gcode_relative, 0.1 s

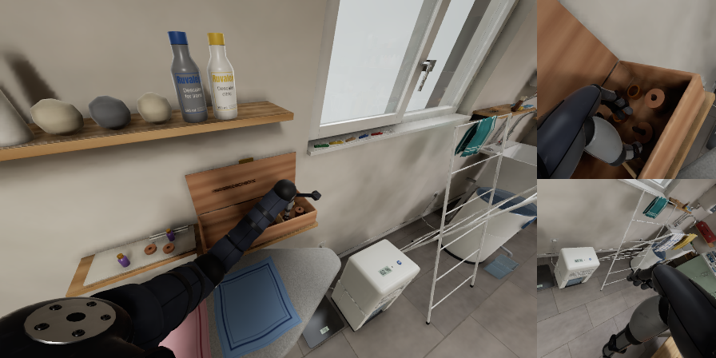R 335 -511 1442, 0 0 -100, 100 0 0, 96, tips 15 -12 123, 21 106 124, 4 106 125, -13 107 122, -28 104 102. L 657 208 1046, 4 2 -100, -94 -33 -4, 44, tips 15 -17 124, 24 -77 126, 6 -77 126, -10 -41 66, -21 -39 59. Base. Head 26 34. Camera 130 38 1581, 74 36 -56, 44 -90 0

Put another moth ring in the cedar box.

T2 G91 G1 X-4.8 Y5.2 Z10.1 A0.3 B-0.7 C0.0 S44.9
